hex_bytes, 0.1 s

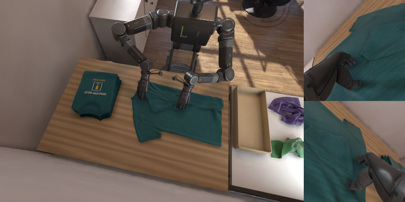R -57 1052 529, 0 100 -1, -27 -1 -96, 77, tips 11 9 124, 21 101 126, 4 103 125, -13 102 122, -27 101 104. L 193 1053 445, 1 100 1, 34 -1 94, 55, tips 11 -10 124, 21 -80 125, 4 -80 125, -12 -81 121, -27 -82 109. Base. Camera 1070, -1 92 40, 100 1 0

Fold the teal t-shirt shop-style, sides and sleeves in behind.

8017FD7D680F81A80129C8008008008008008008008008008008008008008008008047FE7D280D834801674800800800800800800800800800800800800800800800800800800
